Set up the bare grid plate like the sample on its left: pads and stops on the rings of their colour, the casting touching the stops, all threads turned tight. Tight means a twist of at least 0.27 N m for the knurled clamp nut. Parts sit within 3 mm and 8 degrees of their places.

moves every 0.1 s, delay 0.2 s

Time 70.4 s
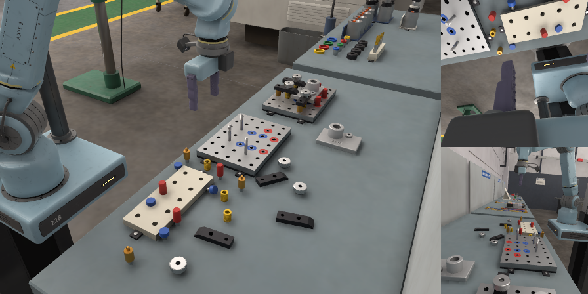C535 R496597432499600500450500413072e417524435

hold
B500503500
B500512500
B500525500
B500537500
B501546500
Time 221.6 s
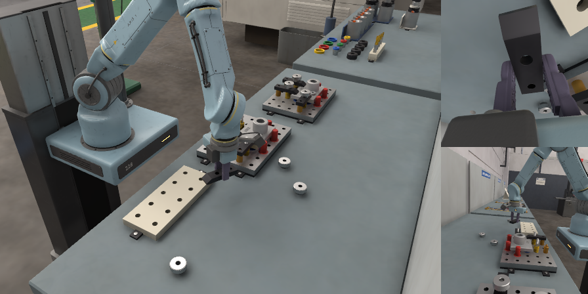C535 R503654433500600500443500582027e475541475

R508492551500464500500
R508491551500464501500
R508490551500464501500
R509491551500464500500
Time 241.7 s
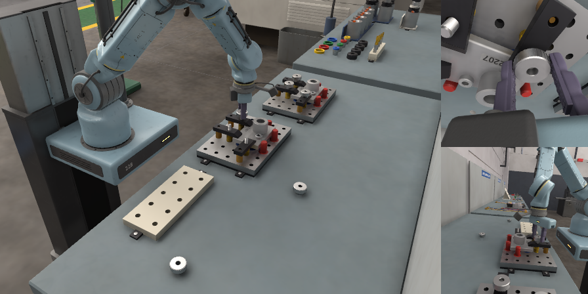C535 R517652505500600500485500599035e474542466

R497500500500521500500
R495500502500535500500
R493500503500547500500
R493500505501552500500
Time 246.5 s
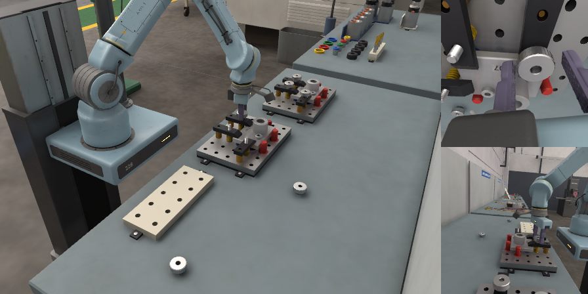C535 R516652504500600500514500599048e465545535

R510499506500445499500
R509499508499444500500
R507500509499444500500
R505500510500445500500
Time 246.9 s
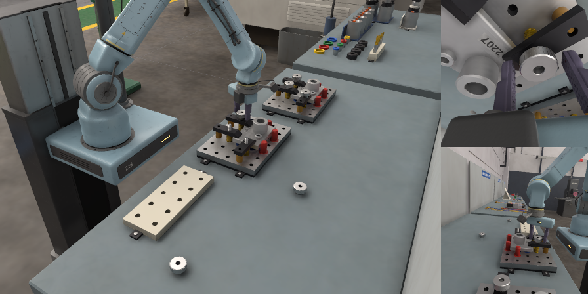C535 R520652505500600501436500577048e468541524

R502499511500445500500
R500500511499445500500
R498500511499445499500
R495500510500444500500
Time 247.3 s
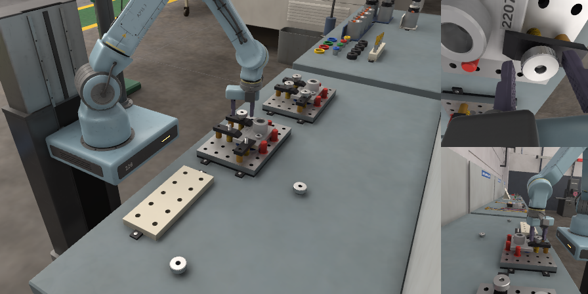C535 R522652509500600500400500502048e469539516

R493500509500444500500
R492501508499445500500
R490500506499445500500
R489500503500445500500
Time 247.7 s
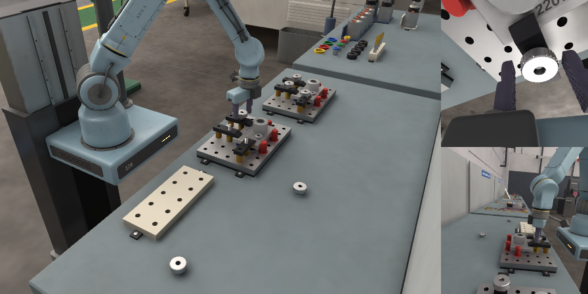C535 R520652514500600500433500426048e469537509

R488500500500445500500
R489500499500444499500
R489500497499444499500
R490500494499444500500
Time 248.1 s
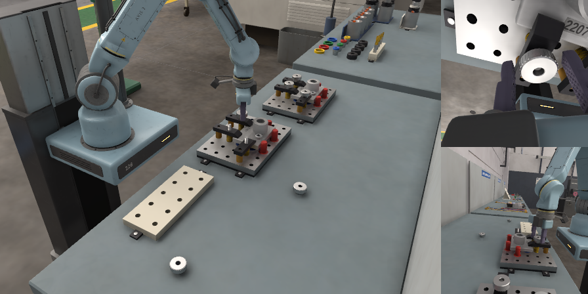C535 R516652515500600500511500401048e469535501

R492500492499445500500
R494500490500444500500
R496500489500445500500
R498501488499445500500
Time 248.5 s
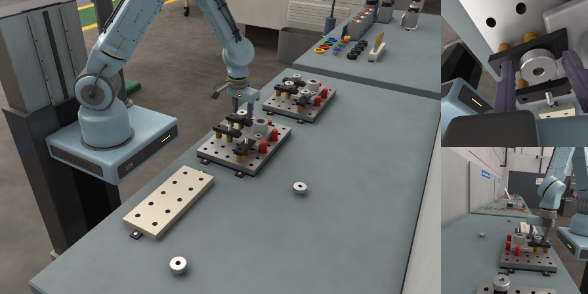C535 R511652513500600500583500444048e468534492

R500501489499445500500
R503500489500444500500
R505500490500445500500
R507500491499446500500
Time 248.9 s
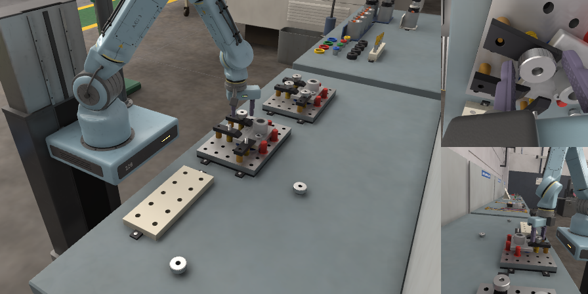C535 R510652508500600500597500525048e469535482

R509500494499447500500
R510500495500448500500
R509500497500452500500
R507500501500461500500
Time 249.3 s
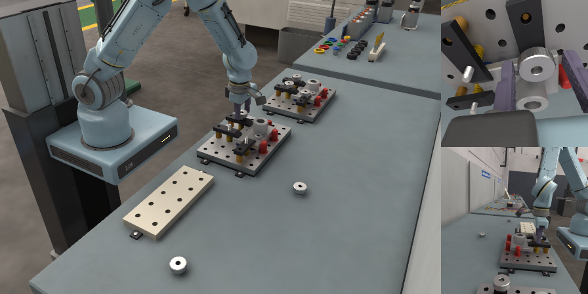C535 R513652505500600500555500583048e472539471

R505501504500473500500
R502500503500487500500
hold
R500500500
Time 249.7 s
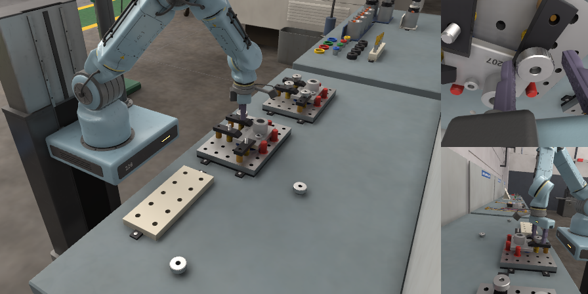C535 R517652505500600500489500599048e474543465

hold
R500500500500500500460
R500500500500500500460
R500500500500500500460
R500500500500500500461
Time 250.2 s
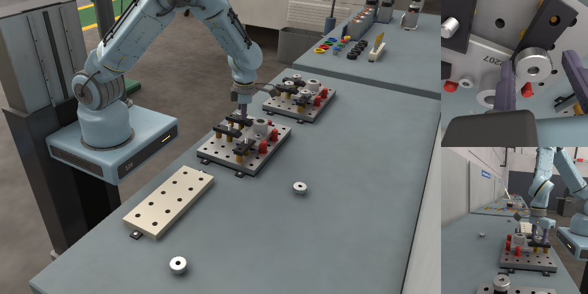C535 R517652505500600500486500599048e474543465

hold
hold
R500500499500505500500
R498500499500516500500
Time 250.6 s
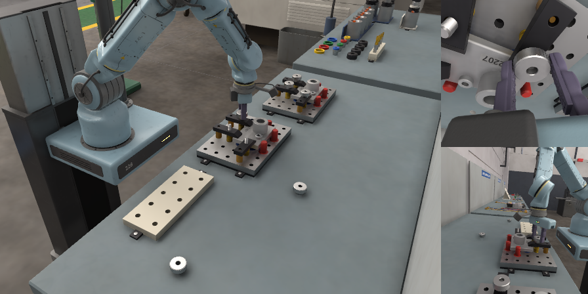C535 R517652505500600500486500599035e474543465

R496500500500528500500
R494500501500541501500
R493500502500550500500
R494500504500553500500
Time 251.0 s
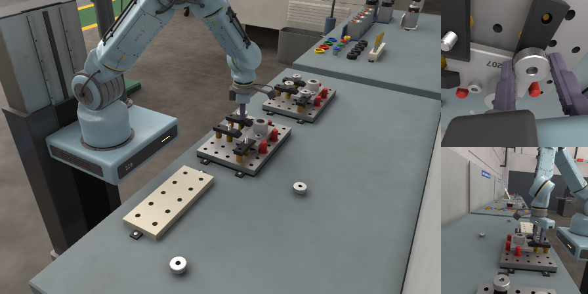C535 R516652505500600500509500600035e474542467

R495500506501553500500e494491524
R496500507501555500500
R498500509501556500500
R500500509501556500500
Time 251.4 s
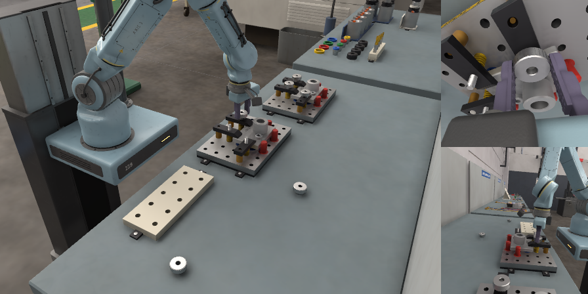C535 R513652506500600500570500572035e471537476

R502500509501555500500
R504500509501555499500
R506500509500556499500
R508500508500556500500
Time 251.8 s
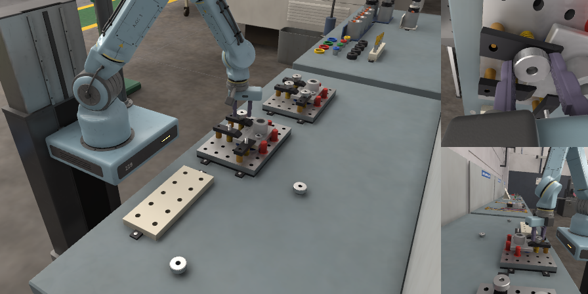C535 R512652510499600500599501485035e469535486

R510500506501556500500
R511500504501556499500
R512500503500555499500
R512500500500555499500
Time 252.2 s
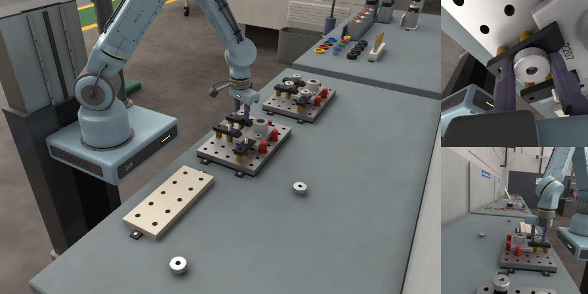C535 R513653513499600500553500415035e469535496

R512500498500555499500
R511500496500556499500
R511500494500556500500
R509500493500555500500
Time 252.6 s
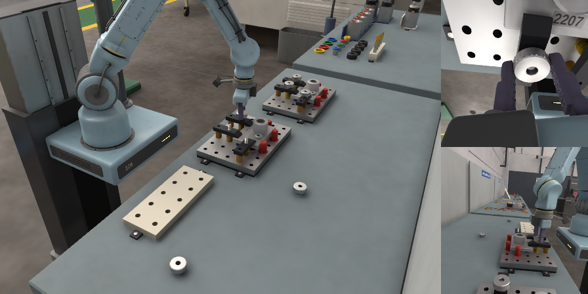C535 R517653514499600500472500404035e469536504

R508500491500555499500
R506500490500556499500
R504500490500556499500
R502500490500556499500
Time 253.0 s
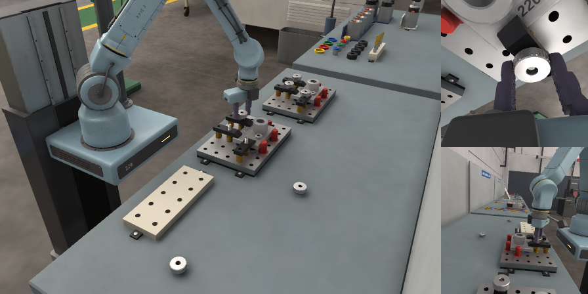C535 R520653511499600500409499458035e469538511

R500500490500555500500
R498500491500555500500
R496500492500556500500
R494500493500556500500e496508525
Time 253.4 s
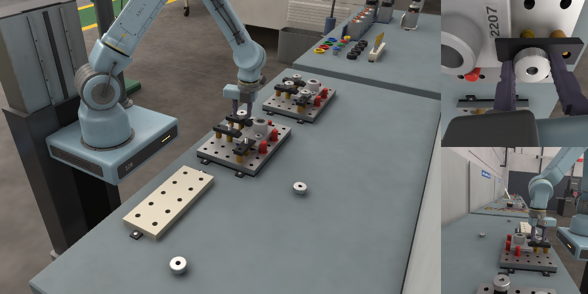C535 R520653508500600500409500541035e468540519

R493500495500556500500
R493500497500556500500
R493500499501553501500
R494500500501543500500
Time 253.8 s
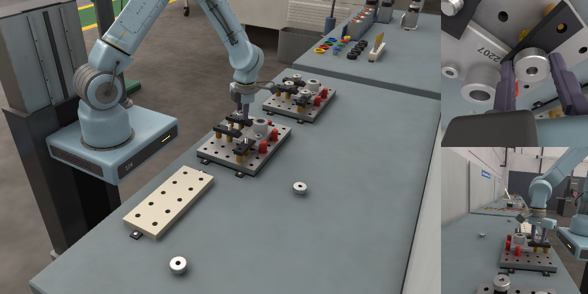C535 R517653505500600500471500596035e466543529

R496500501500530500500
R498500500500515500500
R500500500500505500500
hold
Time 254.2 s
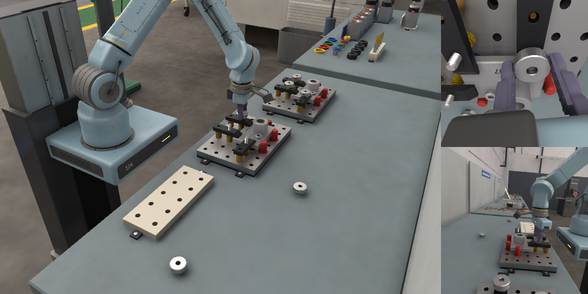C535 R515653505500600500535500594035e464547539

hold
R501500500500499500513
hold
hold
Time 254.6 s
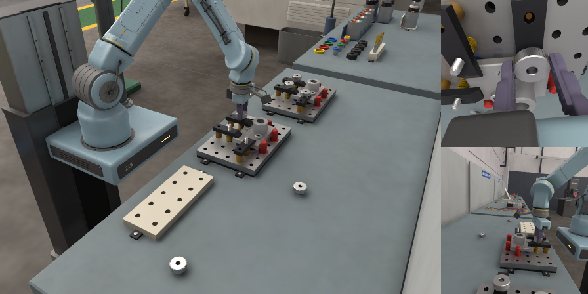C535 R515653505500600500539500592035e464547539

hold
R500500500500497500500
R501501496500487500500
R503501494500474500500
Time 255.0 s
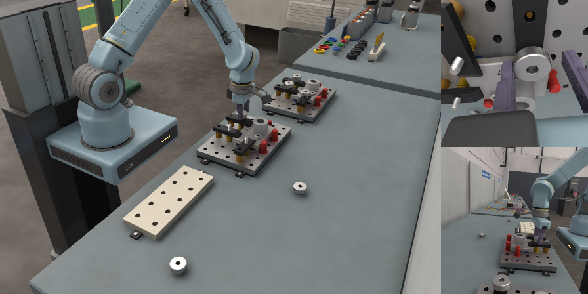C535 R515652505500600500539500592048e464547539

R507500495500460500500
R510500499500449500500
R511500502500445500500
R511499504500444499500
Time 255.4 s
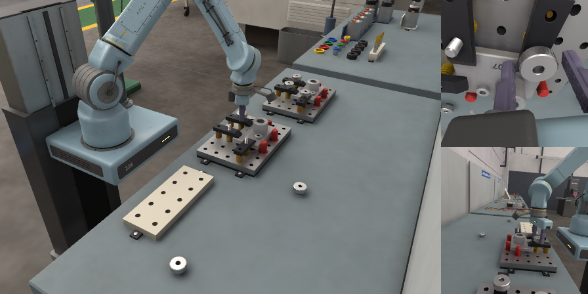C535 R516653503500600500502500600048e466545533

R509499507499444499500
R507500509499445500500
R505500510499445500500
R504500510500444500500
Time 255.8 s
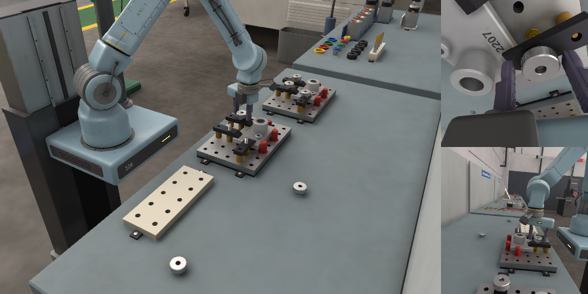C535 R521653505501600500426500567048e468541523

R501500511500445500500
R499500511499445500500
R496500511499444500500
R494500510500444500500
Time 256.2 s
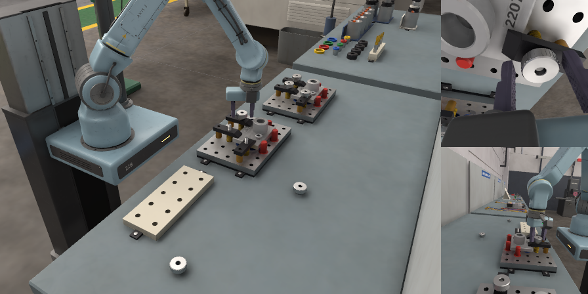C535 R522653510500600500401500489048e470539515

R492500508500444500500
R490500506499444500500
R489500505499444499500
R488500502500445500500
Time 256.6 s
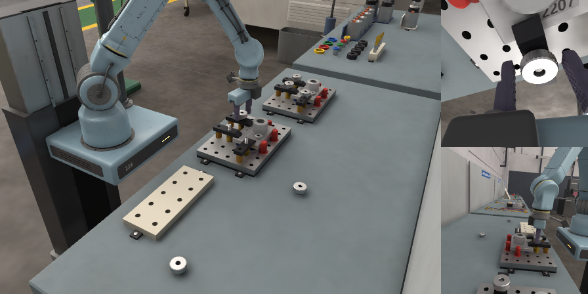C535 R520653514500600500443500418048e470537508

R489500499500445500500
R489500497499444500500
R490500495499444500500
R491500493500444500500
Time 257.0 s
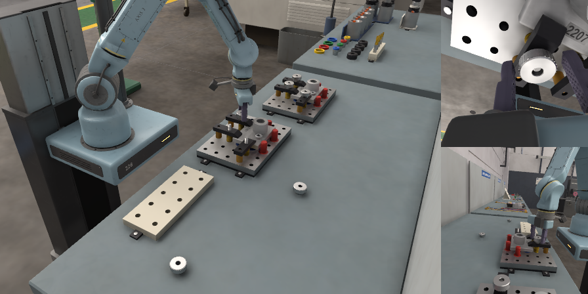C535 R515653515500600500524500403048e469535500

R493500491500445500500
R495500490499445499500
R497500489499444499500
R499500488500445500500
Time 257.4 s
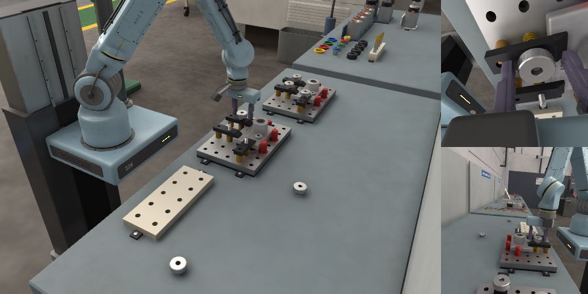C535 R511653512500600500589500454048e469535490

R502501488500444501500
R504501490499445500500
R506500491499446500500
R508500492500447500500
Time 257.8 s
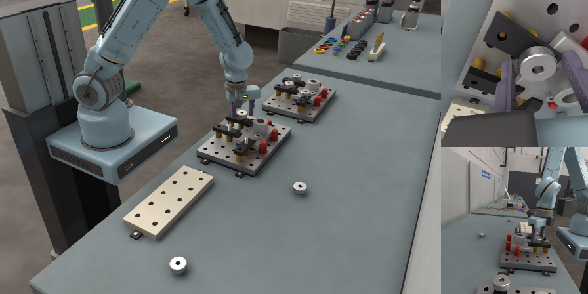C535 R511653507500600500593500537048e470536479

R510500494500448500500
R510500496500450500500
R508500500500457500500
R506501503500467500500
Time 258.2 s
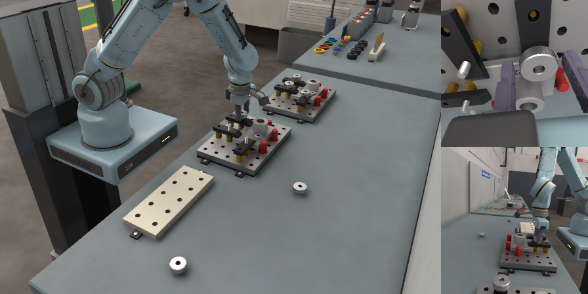C535 R514653504500600500545500589048e472540469

R503500504499480500500
hold
hold
hold
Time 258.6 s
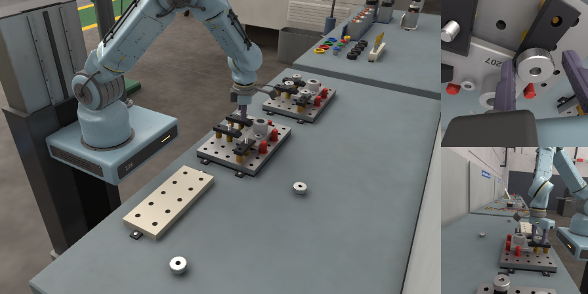C535 R517653504500600500488500599048e475544464

R500500500500500500460
R500500500500500500460
R500500500500500500460
R500500500500500500462
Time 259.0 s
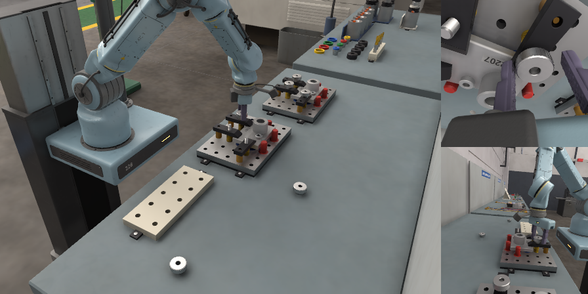C535 R517653505500600500485500599044e475544464

hold
hold
R500500498500505500500
R498500499500516500500
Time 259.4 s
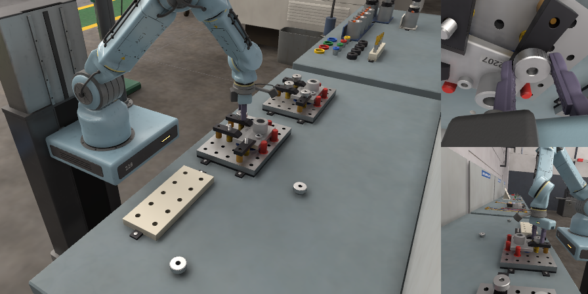C535 R517653505500600500485500599035e475544465

R496501500501529500500
R494501501501542500500
R493501503501550500500
R494501504501553500500
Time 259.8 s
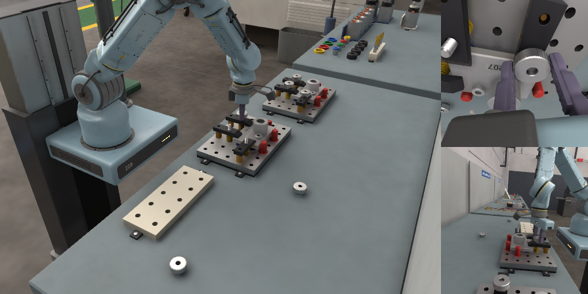C535 R515653505500600500517500599035e474542467

R495502506501554500500
R496502507501555500500
R498502508501555500500
R500502509501556500500
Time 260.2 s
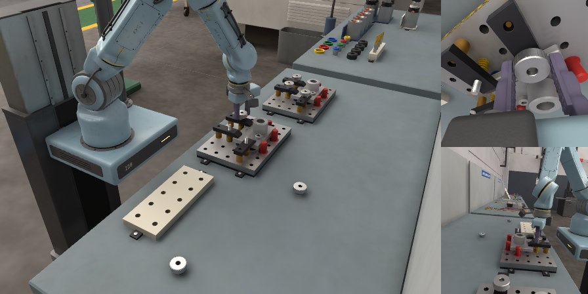C535 R513653507500600500577500564035e472538475

R502502509501556500500e498496528
R504502509500556500500e499497528
R505502509500555500500e500500524
R507502508501556500500e501501523
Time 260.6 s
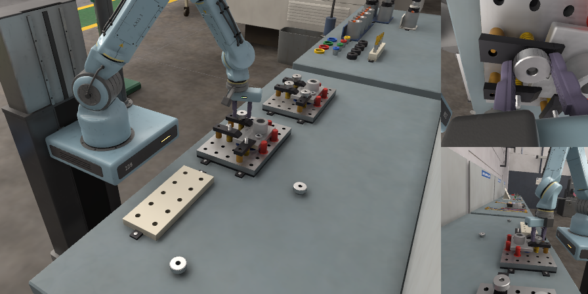C535 R512653510500600500597500474035e470536486

R509502506501556500500
R510502505501556500500
R511502503501555500500
R511502501501556500500
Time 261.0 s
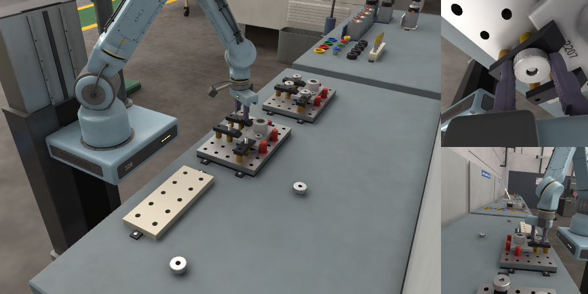C535 R513653513500600500553500415035e469535496

R511502498501556500500
R510502496501555500500
R508502494501556500500
R506502492501556500500
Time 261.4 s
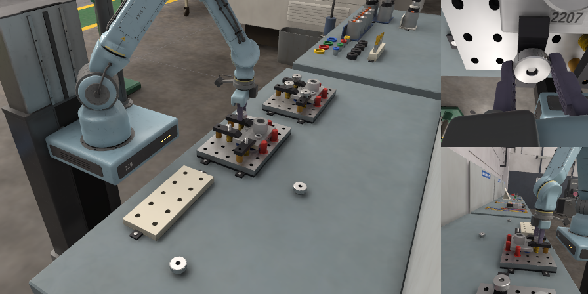C535 R517653513500600500462500408035e469536505

R504502491501555500500
R501502491501556500500
R499502491501556500500
R497502492501556500500
